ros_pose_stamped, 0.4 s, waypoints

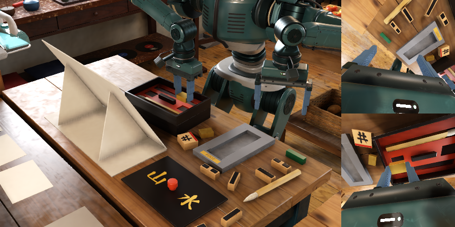R 363 49 102, 0 0 -100, -1 -100 0, 39. L 333 370 170, 0 0 -100, 47 -88 0, 110. Base. Camera 1236 871 745, -60 -61 -51, -70 71 -2
right_pose: {position: {x: 0.3632, y: 0.0494, z: 0.1024}, orientation: {x: 1.000, y: -0.004, z: -0.002, w: 0.001}}
right_gripper: {position: 0.0393}
left_pose: {position: {x: 0.3333, y: 0.3697, z: 0.1697}, orientation: {x: -0.970, y: -0.242, z: -0.003, w: 0.001}}
left_gripper: {position: 0.1100}
base: {forward: 0.0000, left: 0.0000, turn_left: 0.000}

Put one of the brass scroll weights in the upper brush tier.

right_pose: {position: {x: 0.3634, y: 0.0494, z: 0.0947}, orientation: {x: 1.000, y: -0.004, z: -0.002, w: 0.003}}
right_gripper: {position: 0.0294}
left_pose: {position: {x: 0.3329, y: 0.3696, z: 0.1699}, orientation: {x: -0.970, y: -0.242, z: -0.003, w: 0.001}}
